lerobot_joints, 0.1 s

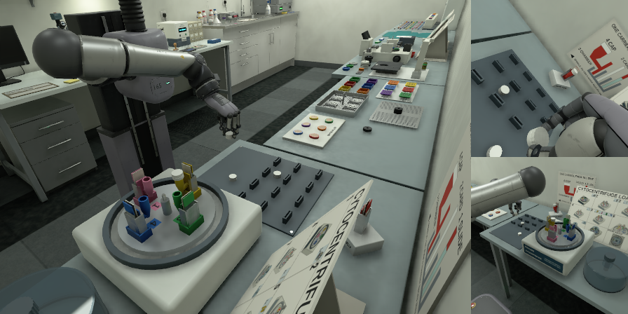R joints 113 43 67 132 -120 -74 95, 432 -42 153, 0 -1 -100, 100 1 0, 11, tips 13 22 105, 13 53 106, 5 38 54, -8 35 48. Torso joints 722. Base. Camera 855 -568 489, -52 67 -52, 81 59 -5
{"j1.pos": 113.2, "j2.pos": 43.4, "j3.pos": 67.0, "j4.pos": 132.1, "j5.pos": -120.4, "j6.pos": -73.9, "j7.pos": 94.6, "grip.pos": 13, "thumb_x.pos": 12.6, "thumb_y.pos": 21.9, "thumb_z.pos": 104.7, "index_x.pos": 13.2, "index_y.pos": 52.9, "index_z.pos": 106.1, "middle_x.pos": 5.5, "middle_y.pos": 37.7, "middle_z.pos": 53.9, "ring_x.pos": -8.2, "ring_y.pos": 35.0, "ring_z.pos": 48.4, "t1.pos": 722.0, "forward.pos": 0.0, "left.pos": 0.0, "turn_left.pos": 0.0}

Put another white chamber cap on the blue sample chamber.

{"j1.pos": 119.4, "j2.pos": 59.7, "j3.pos": 65.4, "j4.pos": 133.5, "j5.pos": -115.4, "j6.pos": -71.1, "j7.pos": 78.2, "grip.pos": 0, "thumb_x.pos": 13.3, "thumb_y.pos": 30.9, "thumb_z.pos": 102.9, "index_x.pos": 14.5, "index_y.pos": 43.2, "index_z.pos": 103.2, "middle_x.pos": 5.4, "middle_y.pos": 37.1, "middle_z.pos": 54.5, "ring_x.pos": -8.2, "ring_y.pos": 34.5, "ring_z.pos": 49.1, "t1.pos": 722.6, "forward.pos": 0.0, "left.pos": 0.1, "turn_left.pos": 0.0}
